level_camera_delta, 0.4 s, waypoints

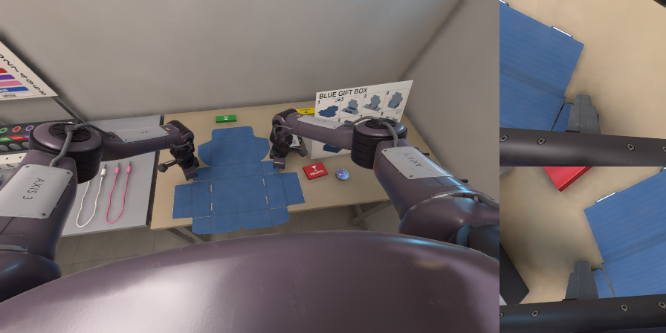R 141 755 430, 13 99 1, -22 4 -97, 0. L -262 754 378, -13 99 -2, -46 -4 89, 0. Base. Camera 773, 0 87 49, 100 0 0

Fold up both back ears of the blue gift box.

R481466497500499503500 L519465501500501497501 B500500500
